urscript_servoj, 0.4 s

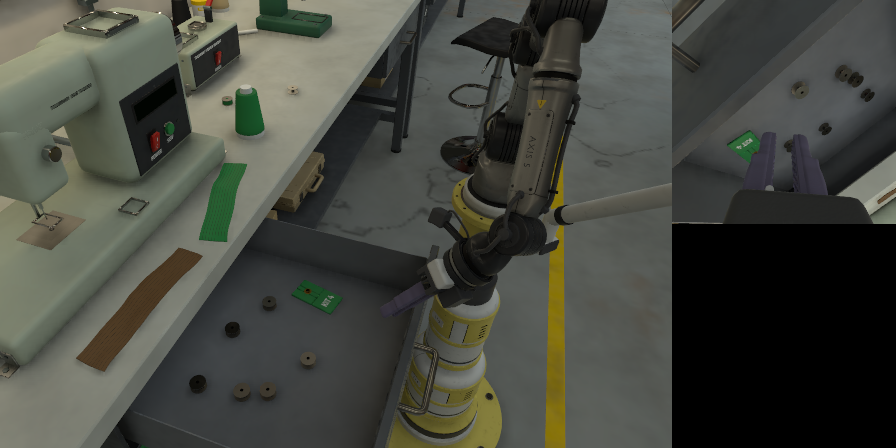R joints -47 1 48 97 -56 46 2, 348 167 161, 47 -37 -80, 88 10 47, 13. Camera 658 571 771, -34 -67 -65, -90 43 2
servoj([-0.8267, 0.0251, 0.8420, 1.6927, -0.9768, 0.8060, 0.0291])
rq_move(215)

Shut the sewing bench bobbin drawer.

servoj([-1.0140, 0.0490, 0.8909, 1.5812, -0.9211, 0.8486, 0.4160])
rq_move(254)
